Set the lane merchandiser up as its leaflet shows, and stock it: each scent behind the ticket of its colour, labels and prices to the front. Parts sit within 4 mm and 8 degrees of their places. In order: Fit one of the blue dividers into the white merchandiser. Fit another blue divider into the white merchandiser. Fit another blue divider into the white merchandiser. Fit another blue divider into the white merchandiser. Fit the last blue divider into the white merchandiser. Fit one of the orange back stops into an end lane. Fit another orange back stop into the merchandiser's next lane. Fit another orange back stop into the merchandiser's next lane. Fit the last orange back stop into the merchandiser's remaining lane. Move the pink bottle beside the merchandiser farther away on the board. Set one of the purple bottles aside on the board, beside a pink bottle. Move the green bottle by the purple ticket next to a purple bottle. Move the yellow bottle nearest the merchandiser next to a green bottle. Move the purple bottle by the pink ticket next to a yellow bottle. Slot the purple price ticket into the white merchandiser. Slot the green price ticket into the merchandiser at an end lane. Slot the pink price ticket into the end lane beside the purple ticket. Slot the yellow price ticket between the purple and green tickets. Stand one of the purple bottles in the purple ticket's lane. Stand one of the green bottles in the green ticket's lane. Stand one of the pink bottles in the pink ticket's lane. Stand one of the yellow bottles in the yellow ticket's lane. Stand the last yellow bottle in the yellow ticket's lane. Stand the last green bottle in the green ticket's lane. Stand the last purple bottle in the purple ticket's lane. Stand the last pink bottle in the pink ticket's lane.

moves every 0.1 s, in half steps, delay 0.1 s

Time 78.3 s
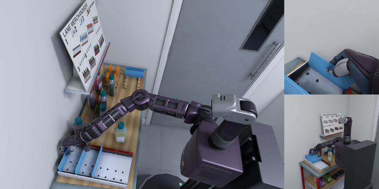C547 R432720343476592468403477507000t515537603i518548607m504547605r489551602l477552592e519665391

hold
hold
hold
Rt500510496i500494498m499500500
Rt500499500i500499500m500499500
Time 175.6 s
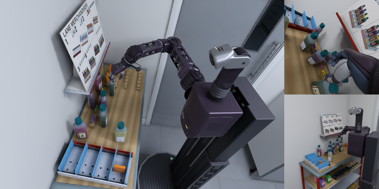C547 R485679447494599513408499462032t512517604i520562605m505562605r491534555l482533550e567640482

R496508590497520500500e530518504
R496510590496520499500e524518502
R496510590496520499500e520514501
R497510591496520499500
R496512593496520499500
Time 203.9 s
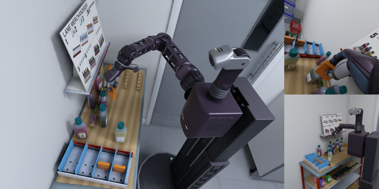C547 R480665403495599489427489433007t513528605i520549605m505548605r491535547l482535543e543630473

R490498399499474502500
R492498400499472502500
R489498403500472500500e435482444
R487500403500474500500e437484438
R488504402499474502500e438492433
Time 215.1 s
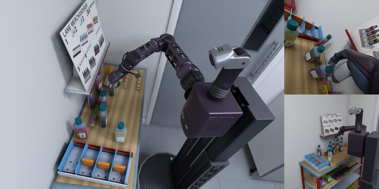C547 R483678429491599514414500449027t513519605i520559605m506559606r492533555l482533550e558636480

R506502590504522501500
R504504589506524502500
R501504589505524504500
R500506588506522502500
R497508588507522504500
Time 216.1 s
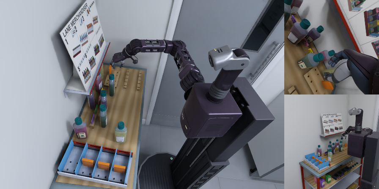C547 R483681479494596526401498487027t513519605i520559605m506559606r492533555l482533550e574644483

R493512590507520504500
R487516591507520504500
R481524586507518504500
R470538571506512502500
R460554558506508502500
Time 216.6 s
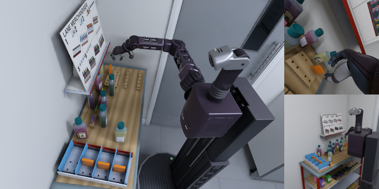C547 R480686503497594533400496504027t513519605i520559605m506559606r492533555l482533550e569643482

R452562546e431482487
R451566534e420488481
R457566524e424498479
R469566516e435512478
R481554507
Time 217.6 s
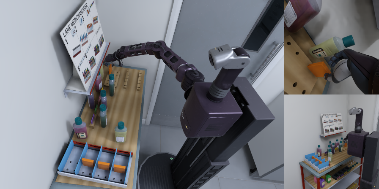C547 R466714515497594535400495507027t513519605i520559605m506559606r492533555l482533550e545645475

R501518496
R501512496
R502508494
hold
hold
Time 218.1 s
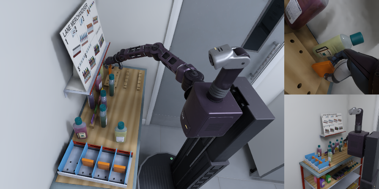C547 R466718515497594535400495506027t513519605i520559605m506559606r492533555l482533550e544647474

hold
hold
hold
R502496494
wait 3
Rt500505500i500496500m499494500
hold
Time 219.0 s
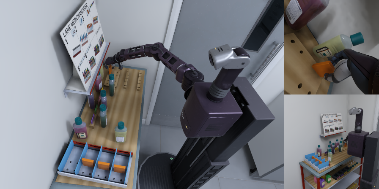C547 R466718515497594535400495506027t513519605i520559605m506559606r492533555l482533550e544647474

Rt500505500i500496500m500494500
Rt500504500i500496500m500494500
Rt499504500i500496500m500494500
Rt499504500i500496500m500494500
Rt500505500i500495500m500494499
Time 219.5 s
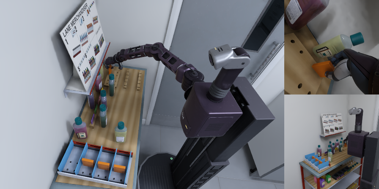C547 R466718515497594535400495506012t513526605i520552605m505549606r492533555l482533550e544647474

Rt500500499i500495500m500499499
Ri500495500
R501498496t500504499i500499500m500498499
Rt501510498i499499499m500495498r500500499l500500499
Rt501514497i499498499m500494498r500500498l500500498
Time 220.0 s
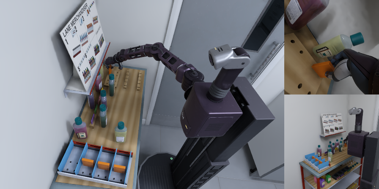C547 R466718515497594535400495506010t512526604i520548606m505548605r492533555l482533550e544647474

Rt501515496i499495498m499493497r500500497l501500498
R503496497t501513496i499494498m499492497l501500498
R503494497r500500498l501500498
R503488497r500500498l500500498
R503484497
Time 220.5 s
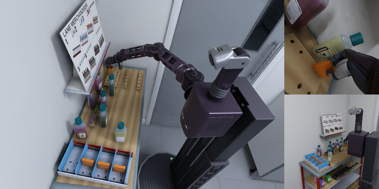C547 R466718515497594535400495506007t513528605i520549605m505548606r492533552l483533547e544646474

R504482495r500500498l500500498
R502482494
R504476495r500500498l500501498
R505466494
R510452490
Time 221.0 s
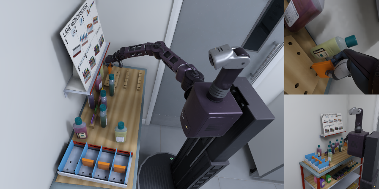C547 R466713515497594535400495506007t513528605i520549605m505548606r492533549l482533544e547644476

R520442485m500492496r500501499l500501499
R532436480500498500500
R546432473
R552430468499498502500
R555426465499496502500r500501499l500501499
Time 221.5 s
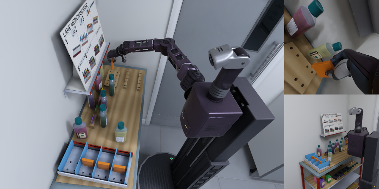C547 R474697510497594535400494506007t513528605i520548605m506547606r492534548l482534543e564641481

R551428457500494500500
R543432445500492500500
R531440432500490500500
R521452421500488500500m498492496r500501499
R513464415500484497500
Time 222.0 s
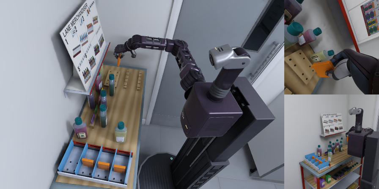C547 R485679497493593535400492499007t513528605i520548605m506547606r492535547l482535543e578644483

R507474410500482497500
R501478408498482499500
R500478406498482499500
R501478405498480499500
R501478405498480499500
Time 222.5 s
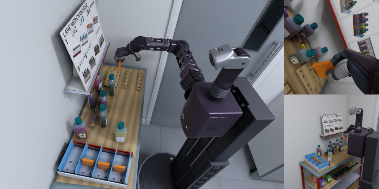C547 R486672473487593534402493483007t513528605i520548605m504547606r492536547l482535542e576643483

R500480406498480499500
R497482404498480499500
R492484403498480499500t500512496
R491486404500480500500
R488486405500478500500
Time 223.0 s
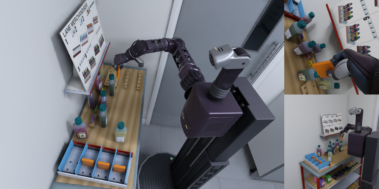C547 R485667448482593531406493466007t513528605i520548605m504547605r492536547l482535542e566639482

R488490405500478500500
R487494403500478500500e443470481
R487496403498476499500
R485496405498474499500
R485500405500474500500
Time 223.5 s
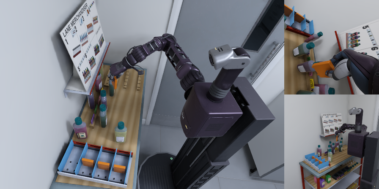C547 R481665423476594527416494447007t513528605i520548605m504547605r492536547l482535542e549631476

R485500405499476502500
R485502405499476502500
R487502406500474500500
R488500405500474500500t499512497m500492496e442480454
R487500403499474502500e441480449
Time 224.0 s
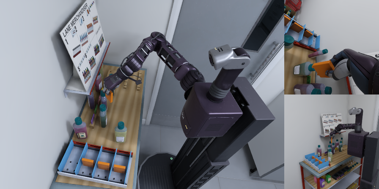C547 R477665398471593521430494429007t513528605i520548605m504547605r492536547l482535542e532626465

R485500405499474502500e444486446
R485500405500474500500e446490443
R483500405500476500500e450492438
R478502407497476500500e451496436
R473508410499474502500e456502437
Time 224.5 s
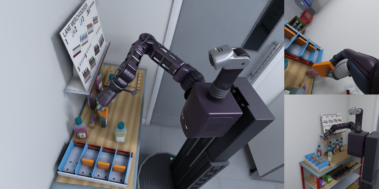C547 R472666372467594513449494414007t512527605i520548605m505547605r492536547l482535542e517623448

R465518417499474502500e458510434
R457528420500476500500
R449532427499478502500
R444538438499480502500
R440544450499482502500
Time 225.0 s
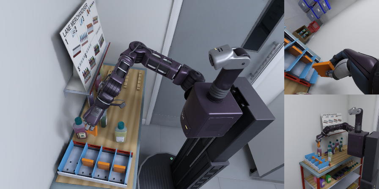C547 R461672351465594505469494405007t512527605i520548605m505547605r492536547l482535542e507628430

R436548455499482502500
R437552461499484502500
R440556463500486503500
R452564470500488503500
R467570480499492502500
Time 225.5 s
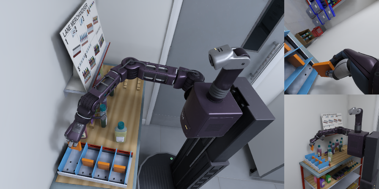C547 R444686339465594500484493402007t512527605i520548605m505547605r492536547l482535542e502642413

R482570490
R494562498
R499550502502500501500e502524488
R500538500
R501532498
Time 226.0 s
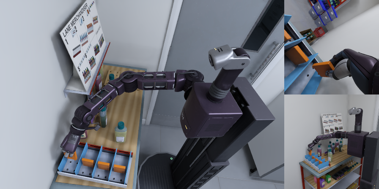C547 R440703337465594498486493401007t512527605i520548605m505547605r492536547l482535542e503651407

R501532498
R501528498
R501520498
R501512498
hold
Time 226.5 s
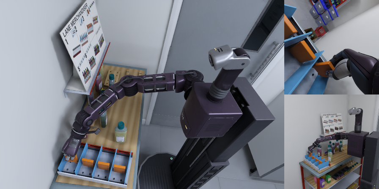C547 R440710337465594499486493401007t512527605i520548605m505547605r492536547l482535542e503656406

Rt501513495i499496498
hold
hold
hold
hold
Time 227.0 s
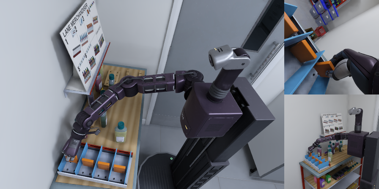C547 R440710337465594499486493401007t512528604i520548605m505547605r492536547l482535542e503656406

R503500500
hold
R503498500
R503498500
hold
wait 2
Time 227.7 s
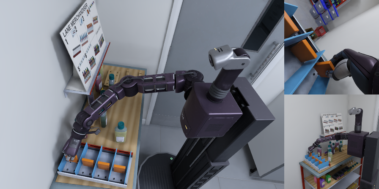C547 R440710338465594499486493401007t512528604i520548605m505547605r492536547l482535542e503656406

R503502497502498501500
R503504497
R503506497504496501500t500512497m500492496
R504510498504496501500
R504512498504496501500
R504510498506494502500
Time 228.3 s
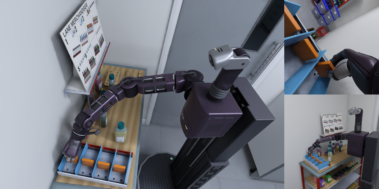C547 R440712337464593500489496401007t512527605i520548605m505547605r492536547l482535542e504657404

R504508498
R503506500503498500500
R503504500
hold
hold
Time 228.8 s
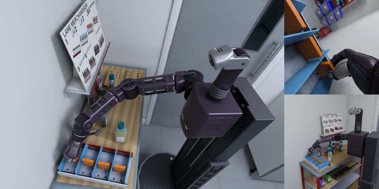C547 R440714338464593502492499400007t512527605i520548605m505547605r492536547l482535542e504658403

R501498498
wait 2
R501500498500502500500
R503500500500504500500
R503500500502504501500
R503502500
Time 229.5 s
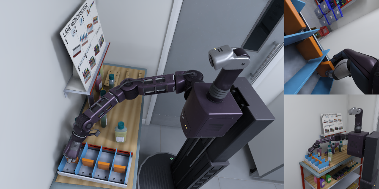C547 R440715338464593503490499401007t512527605i520548605m505547605r492536547l482535542e504658403

hold
R503504497
hold
R503502497
R503502500
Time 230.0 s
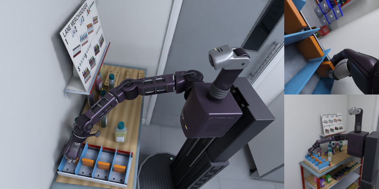C547 R440716338463593503489499401007t512527605i520548605m505547605r492536547l482535542e504658403

R503500500
hold
hold
R501500498
R501502498
R503504497
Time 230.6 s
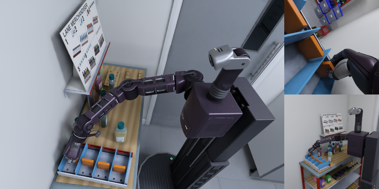C547 R440716338464593503489499401007t512527605i520548605m505547605r492536547l482535542e504659403

R503506497
R503508500
R503508500
R503506500
R501504498i500497499m499491495
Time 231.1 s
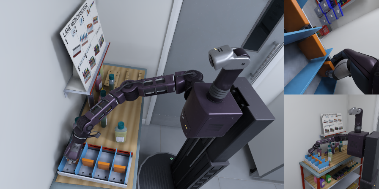C547 R440718338463593503489499401007t512527605i520548605m505547605r492536547l482535542e504660402

hold
hold
Rt500510497i499498500m500494497
Rt500503499i500499500m500498499
Rt500499500i500501500m500501500
